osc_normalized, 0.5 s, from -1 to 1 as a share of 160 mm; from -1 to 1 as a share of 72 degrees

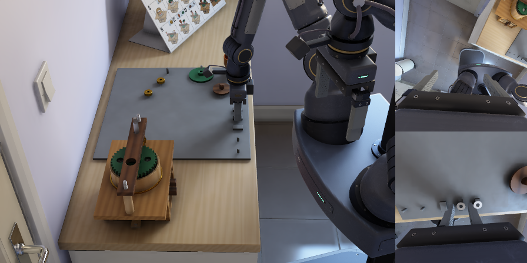R 247 -374 34, 0 0 -100, -30 -96 0, 32. L 267 219 493, 0 0 -100, 0 -100 0, 110. Base. Camera 653 864 1070, -17 -74 -65, -97 25 -4

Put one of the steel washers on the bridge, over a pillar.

[0.000, -0.002, -0.033, 0.001, -0.006, 0.000, 1.00, 0.003, -0.002, 0.000, 0.000, 0.000, 0.000, -1.00, 0.000, 0.000, 0.000]
